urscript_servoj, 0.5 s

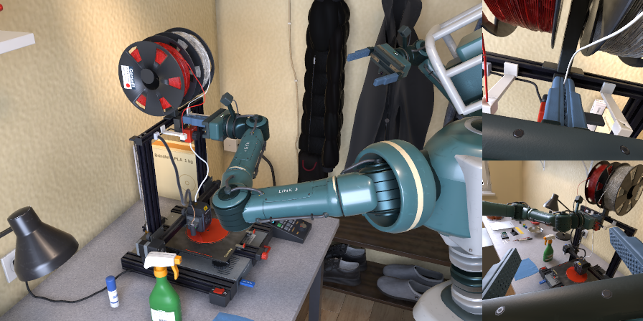R joints 70 24 -33 81 -55 73 -67, 498 -17 1333, -14 99 -7, 92 16 37, 110. L joints 62 58 -56 99 -11 -81 -102, 612 471 1226, 71 71 1, 71 -71 -1, 1. Torso joints 468. Camera -634 774 1733, 84 -31 -45, -36 -93 -3
servoj([1.2188, 0.4125, -0.5795, 1.4189, -0.9585, 1.2678, -1.1628]) # right
rq_move(0) # right
servoj([1.0855, 1.0040, -0.9821, 1.7298, -0.2007, -1.4126, -1.7837]) # left
rq_move(253) # left
set_torso([0.468])

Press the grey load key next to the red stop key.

servoj([1.0889, 1.0038, -0.9810, 1.7290, -0.1934, -1.4131, -1.7937]) # left
rq_move(205) # left
